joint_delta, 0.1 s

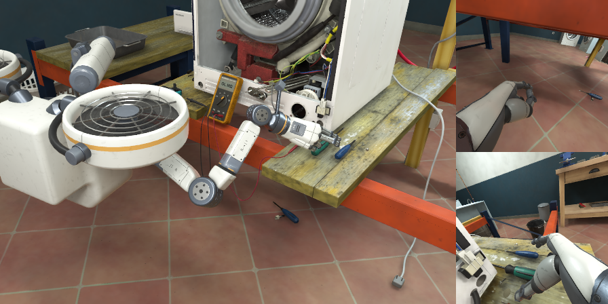R joints -35 64 83 104 38 -81 85, 308 -654 622, 75 -21 -63, -18 -98 11, 96, tips 15 -12 123, 24 105 124, 6 106 125, -10 40 66, -21 39 60. L joints -20 53 -45 130 -40 -36 126, 298 71 256, 26 -67 -69, -95 -29 -8, 0, tips 33 -78 94, 28 -110 122, 6 -40 64, -10 -38 59, -22 -38 55. Torso joints 19. Camera -779 -915 1238, 75 39 -53, 47 -88 1

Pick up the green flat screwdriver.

R500494496504498504502477t500517501i500484501m500487500r500500500l499500500 Lt500500501i500500500m500500500r500501500l500500500
